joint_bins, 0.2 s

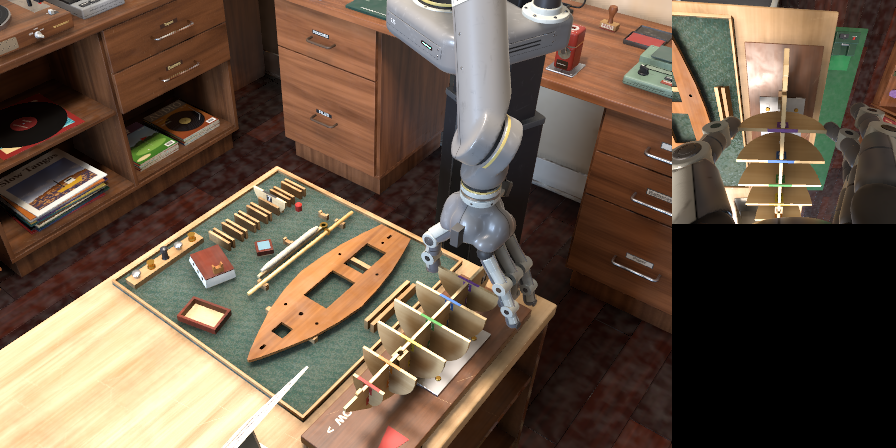R joints -55 48 8 100 -19 37 -54, 316 491 957, 0 1 -100, -38 92 2, 114, tips 0 -71 175, 30 95 176, 0 66 178, -30 99 175. Torso joints 927. Base. Camera 888 1158 1806, -34 -69 -64, -89 46 -2

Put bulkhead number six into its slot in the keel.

128 127 128 128 128 129 128 200 128 125 128 128 128 128 128 131 128 128 128 128 128 128 128 128
